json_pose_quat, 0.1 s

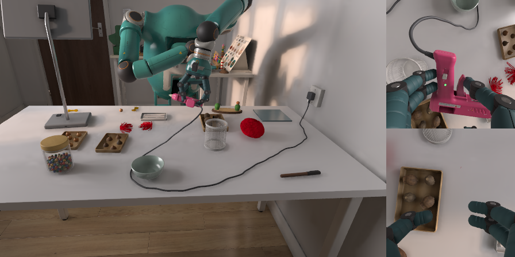R 434 8 98, 32 1 -95, 2 -100 0, 50, tips 0 -34 130, 12 33 132, -12 33 132. L 601 -47 175, 13 -23 -96, -49 -86 14, 39, tips 0 28 146, 12 -28 147, -12 -28 147. Base. Camera 1394 -223 452, -88 21 -43, 21 98 3
{"right": {"position": [0.434, 0.008, 0.098], "rotation": [0.002, -0.987, -0.012, -0.161], "gripper": 0.050, "thumb": [0.000, -0.034, 0.130], "index": [0.012, 0.033, 0.132], "middle": [-0.012, 0.033, 0.132]}, "left": {"position": [0.601, -0.047, 0.175], "rotation": [0.098, 0.959, -0.248, 0.091], "gripper": 0.039, "thumb": [0.000, 0.028, 0.146], "index": [0.012, -0.028, 0.147], "middle": [-0.012, -0.028, 0.147]}, "base": [0.000, 0.000, 0.000]}

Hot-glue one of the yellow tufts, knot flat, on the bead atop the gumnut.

{"right": {"position": [0.428, -0.045, 0.097], "rotation": [-0.007, -0.986, 0.039, -0.161], "thumb": [0.000, -0.034, 0.131]}, "left": {"position": [0.601, -0.047, 0.177], "gripper": 0.024, "thumb": [0.000, 0.019, 0.144], "index": [0.012, -0.023, 0.146], "middle": [-0.012, -0.020, 0.145]}}
